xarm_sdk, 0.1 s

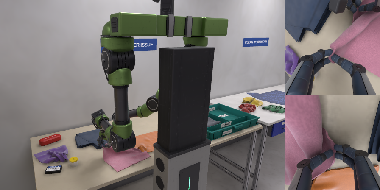R 473 25 14, 2 0 -100, 100 0 2, 1, tips 0 -6 138, 12 12 142, -12 12 142. L 437 186 102, 42 0 -91, -80 -47 -37, 0, tips 0 5 140, 12 -8 144, -12 -8 145. Base. Camera -758 596 815, 83 -49 -28, -51 -86 0
right.set_servo_cartesian([473.2, 24.8, 14.5, 179.1, 0.0, 90.2])
right.set_gripper_position(6)
right.move_thumb(0.0, -6.3, 138.0)
right.move_index(11.5, 11.7, 142.4)
right.move_middle(-11.5, 11.7, 142.1)
left.set_servo_cartesian([436.8, 185.6, 101.9, -157.8, -11.6, -64.2])
left.set_gripper_position(0)
left.move_thumb(0.0, 5.1, 140.4)
left.move_index(11.5, -7.6, 144.2)
left.move_middle(-11.5, -8.0, 144.5)
base.move(0.0, 0.0, 0.0)

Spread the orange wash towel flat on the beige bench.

right.set_servo_cartesian([468.8, 24.6, 14.7, 178.9, 0.1, 90.1])
right.set_gripper_position(0)
right.move_thumb(0.0, 9.3, 130.6)
right.move_index(11.5, -4.5, 136.3)
right.move_middle(-11.5, -3.6, 135.9)
left.set_servo_cartesian([437.1, 185.4, 102.3, -157.8, -11.6, -64.2])
left.move_thumb(0.0, -15.4, 127.5)
left.move_index(11.5, 12.0, 134.0)
left.move_middle(-11.5, 12.9, 133.3)
